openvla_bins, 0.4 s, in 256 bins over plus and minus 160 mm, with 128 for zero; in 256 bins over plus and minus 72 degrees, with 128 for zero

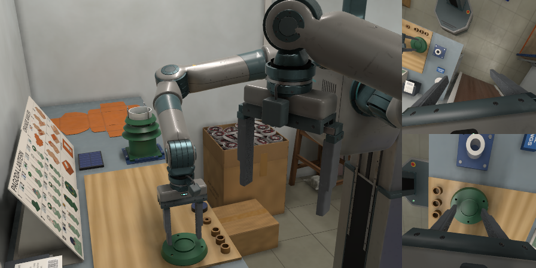R -48 291 1181, 2 93 38, -95 13 -27, 75. L 128 89 657, 2 93 38, 75 24 -62, 128. Base. Camera 770, -2 -93 -38

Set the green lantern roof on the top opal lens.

128 136 131 128 128 128 149 128 128 128 128 128 128 255 128 128 128
